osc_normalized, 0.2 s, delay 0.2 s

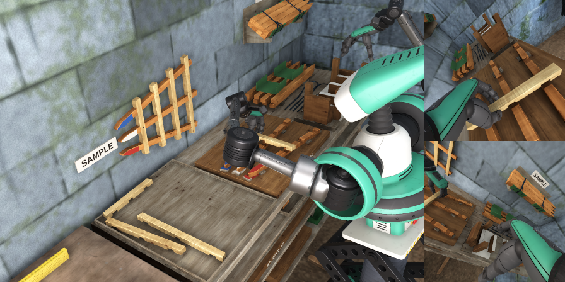R 358 -399 345, 0 0 -100, 100 0 0, 96, tips 15 -12 123, 21 106 124, 4 106 125, -13 107 122, -28 104 102. L 570 -51 79, -3 0 -100, -16 99 1, 17, tips 15 -31 124, 23 -63 125, 6 -63 125, -10 -42 56, -22 -42 51. Base. Camera -322 1020 959, 62 -57 -54, -71 -70 -6

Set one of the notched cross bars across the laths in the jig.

[0.000, 0.000, 0.000, 0.000, 0.000, 0.000, -1.00, 0.000, 0.000, 0.000, 0.000, 0.000, 0.000, 0.000, 0.000, 0.000, 0.000, 0.000, 0.000, 0.000, 0.000, 0.000, -0.001, 0.004, -0.056, -0.007, 0.003, 0.000, 0.96, 0.000, 0.000, 0.000, 0.000, 0.000, 0.000, 0.000, 0.000, 0.000, 0.000, 0.000, 0.000, 0.000, 0.000, 0.000, 0.000, 0.000, 0.000]
